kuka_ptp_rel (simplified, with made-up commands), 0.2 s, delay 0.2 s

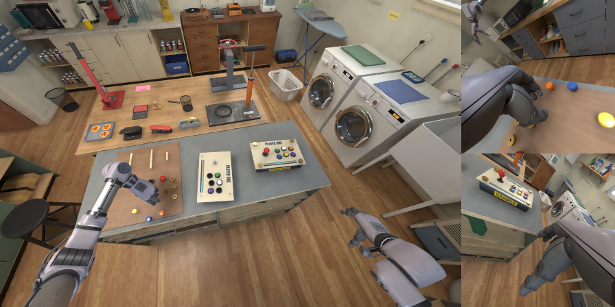R joints -30 65 126 28 -50 44, 399 -420 194, 0 0 -100, 100 0 0, 96, tips 15 -12 123, 26 105 124, 5 106 125, -16 106 122, -40 102 103. L joints 7 41 84 76 -104 -105, 367 444 84, 0 0 -100, 28 96 0, 30, tips 15 -24 124, 22 -69 125, 5 -69 125, -11 -40 66, -27 -37 59. Torso joints 775. Base. Head 11 57. Camera 228 14 855, 53 11 -84, 20 -98 0

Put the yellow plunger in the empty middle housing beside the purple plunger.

R: PTP_REL {A1 -0.06, A2 0.04, A3 0.01, A4 -0.03, A5 0.03, A6 0.06}
L: PTP_REL {A1 -2.34, A2 3.67, A3 -3.32, A4 3.02, A5 1.58, A6 -5.03}
L: GRIP(30.6)
